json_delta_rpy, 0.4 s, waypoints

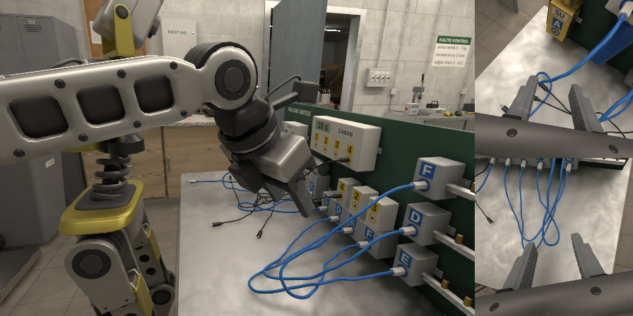R 341 -395 285, 54 25 -81, 42 -91 0, 45. L 465 351 201, 62 26 -74, 39 -92 0, 42. Base. Camera 197 -696 445, 20 94 -29, 98 -20 1

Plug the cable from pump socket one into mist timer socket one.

{"right": {"position": {"x": 0.1, "y": 0.0, "z": -0.1}}, "left": {"position": {"x": 17.0, "y": 5.0, "z": -90.3}, "rotation": {"roll": 0.1, "pitch": 0.3, "yaw": 13.5}, "grip": 0.42}, "base": {"forward": -0.1, "left": 0.0, "turn_left": 0.0}}
